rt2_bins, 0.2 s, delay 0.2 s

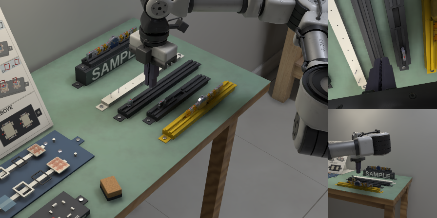R 671 -144 892, 1 -1 -100, -97 24 -1, 2. Camera 227 855 1688, 29 -72 -63, -90 -42 7

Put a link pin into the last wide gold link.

0 99 132 128 128 128 128 255
